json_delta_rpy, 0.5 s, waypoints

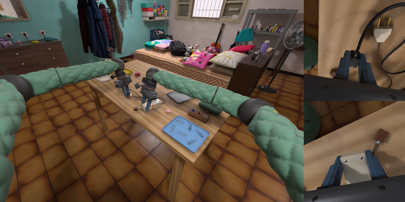R 779 186 55, -24 21 -95, 70 71 -2, 44. L 893 345 60, -7 -22 -97, 86 -50 5, 17. Camera 152 21 565, 80 15 -58, 19 -98 0

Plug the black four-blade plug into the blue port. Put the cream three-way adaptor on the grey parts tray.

{"right": {"position": {"x": 61.0, "y": -7.9, "z": 27.3}, "rotation": {"roll": 0.7, "pitch": 11.0, "yaw": -31.8}, "grip": 0.31}, "left": {"position": {"x": 50.3, "y": -18.4, "z": 59.6}, "rotation": {"roll": 3.0, "pitch": -24.2, "yaw": -0.3}, "grip": 0.00}}
